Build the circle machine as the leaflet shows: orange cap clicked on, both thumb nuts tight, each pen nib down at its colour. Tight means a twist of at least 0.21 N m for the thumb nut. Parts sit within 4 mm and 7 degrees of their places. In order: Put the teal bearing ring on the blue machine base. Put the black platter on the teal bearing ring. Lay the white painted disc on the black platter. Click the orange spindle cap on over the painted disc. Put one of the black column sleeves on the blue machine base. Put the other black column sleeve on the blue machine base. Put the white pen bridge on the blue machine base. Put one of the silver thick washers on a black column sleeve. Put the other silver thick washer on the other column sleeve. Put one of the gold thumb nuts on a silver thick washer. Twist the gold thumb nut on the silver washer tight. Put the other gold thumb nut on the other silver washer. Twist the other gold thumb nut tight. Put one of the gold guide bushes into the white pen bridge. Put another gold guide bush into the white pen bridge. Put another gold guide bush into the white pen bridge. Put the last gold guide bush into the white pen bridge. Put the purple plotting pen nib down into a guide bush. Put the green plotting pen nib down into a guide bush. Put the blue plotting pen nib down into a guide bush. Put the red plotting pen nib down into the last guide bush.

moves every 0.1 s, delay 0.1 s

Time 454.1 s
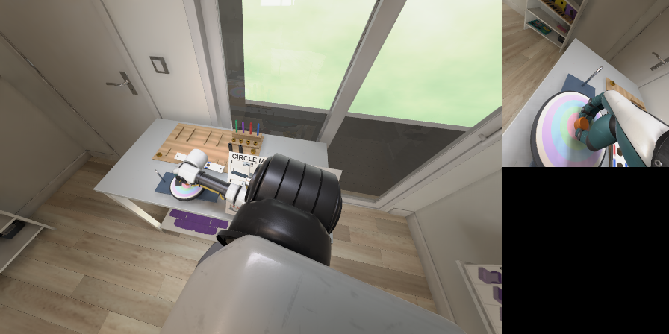C554 R422675358499600500408499539016t517529624i524561625m505559624r490543556l478542551e511628305 E433553

R500503499
R500500499
R500499499t501530488m500488495
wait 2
Rt501523492i498488496m500491496
Rt500508498i499496499m500497499
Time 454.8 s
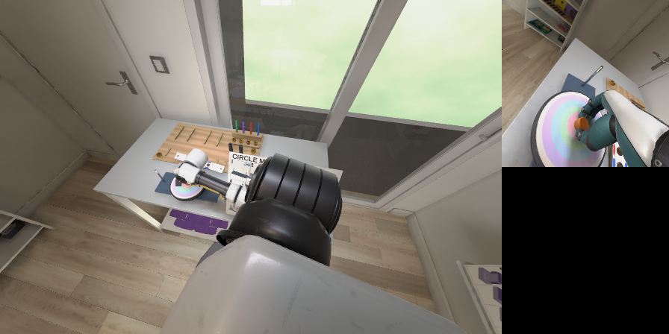C554 R423674357500600500408500539016t516529624i524561625m505559625r490543556l478542551e512628305 E433553

Rt500499500i500501500m500501500
Rt500497500i500503500m500503500
Rt500496500i500505500m500505500
Rt499488500i500514500m500516500r500498504l501498502
Rt499490500m501516500r500499504l501498505
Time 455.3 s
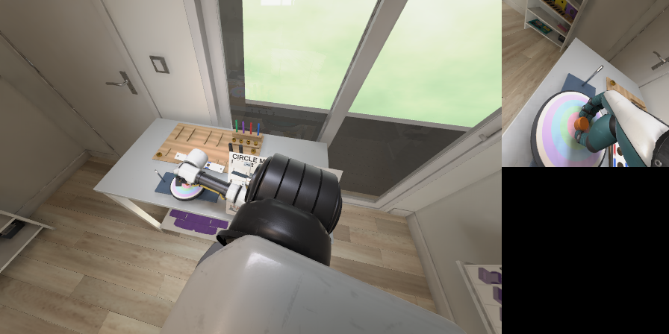C554 R423675357500600500408500539036t516520624i524572625m505571625r490541558l478540552e512628305 E433553

Rt499494500i500508500m501510500r500498507l500499504
Rl500499503
Rr500500504l500500502
R499497499m500500501r500500502
R499488500r500500502l501500502
